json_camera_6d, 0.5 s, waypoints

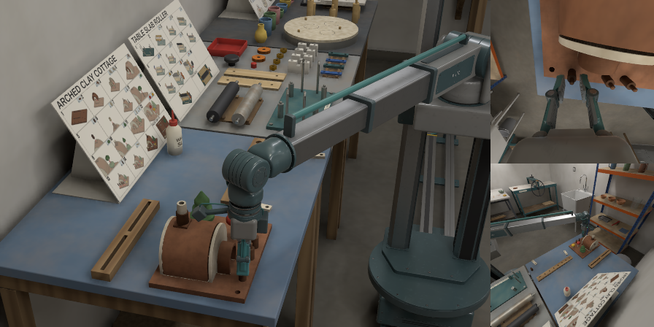R -4 209 1380, -2 86 51, 7 -51 86, 26. Base. Camera 942, 0 -86 -51
{"arm": {"position": [-0.004, 0.209, 1.380], "rotation": [-0.998, -0.054, 0.045, 0.067, -0.510, 0.857], "gripper": 0.026}, "base": [0.000, 0.000, 0.000]}

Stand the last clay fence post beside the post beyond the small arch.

{"arm": {"position": [0.017, 0.115, 1.425], "rotation": [-0.997, -0.054, 0.051, 0.071, -0.511, 0.857], "gripper": 0.035}, "base": [0.000, 0.000, 0.000]}
